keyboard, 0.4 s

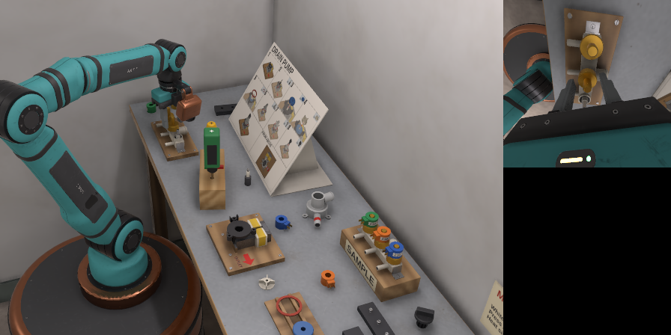R -225 1040 1613, 0 100 0, 76 0 65, 45. Camera 1112, 1 60 80, 100 -2 0

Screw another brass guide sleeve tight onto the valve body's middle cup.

> d1 f6 q44
